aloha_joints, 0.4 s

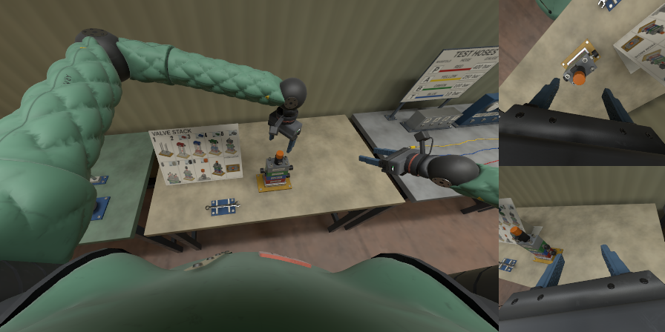R joints 83 104 -109 138 -130 18 24, 527 -451 319, 72 39 -57, 48 -88 0, 70. L joints 91 19 -100 115 -94 80 -129, 580 -119 320, 0 0 -100, 72 70 0, 80. Torso joints 862. Base. Head 1 55. Camera 133 -6 810, 57 1 -82, 2 -100 0
[1.594, 0.323, -1.752, 2.014, -1.635, 1.401, -2.247, 0.73, 1.454, 1.823, -1.909, 2.405, -2.269, 0.310, 0.425, 0.63, 0.862, 0.000, 0.000, 0.000, 0.016, 0.962]

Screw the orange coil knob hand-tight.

[1.587, 0.463, -1.750, 2.123, -1.658, 1.416, -1.450, 0.73, 1.455, 1.821, -1.911, 2.403, -2.271, 0.309, 0.427, 0.63, 0.862, 0.000, 0.000, 0.001, 0.015, 0.962]
